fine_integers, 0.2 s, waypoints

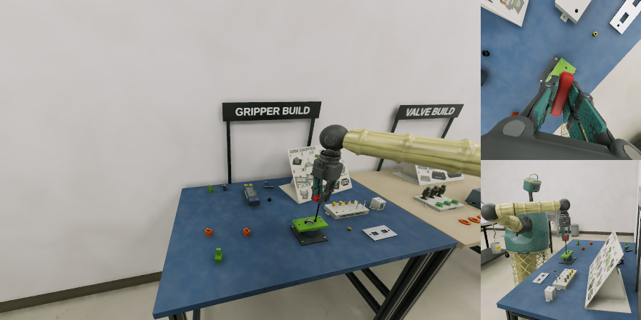R 649 -330 190, -1 0 -100, -88 -48 1, 19. Base. Camera 143 -4 559, 92 -3 -39, -3 -100 0
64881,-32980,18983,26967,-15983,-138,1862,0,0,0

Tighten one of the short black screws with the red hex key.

64797,-33138,19044,29890,-9655,-182,0,1,0,-3
